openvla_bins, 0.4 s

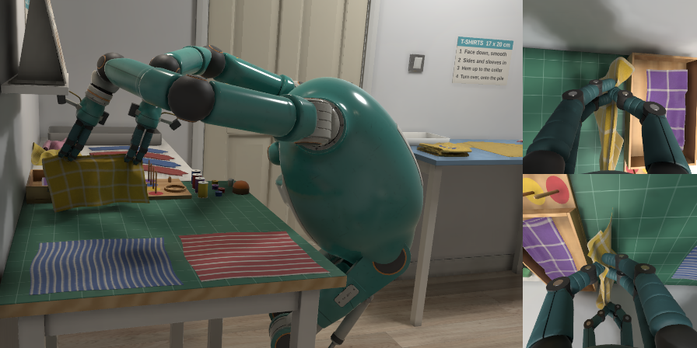R -320 -38 1371, -37 91 17, 32 30 -90, 0, tips 0 -14 143, 12 -3 144, -12 -2 145. L -465 -49 1327, -50 86 12, -31 -30 90, 0, tips 0 6 142, 12 -1 146, -12 -4 144. Base. Camera 412, 6 -97 -22

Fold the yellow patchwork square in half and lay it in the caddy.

113 129 157 131 128 130 0 128 128 128 128 128 128 128 128 128 113 130 158 131 128 130 0 128 128 128 128 128 128 128 128 128 128 128 128
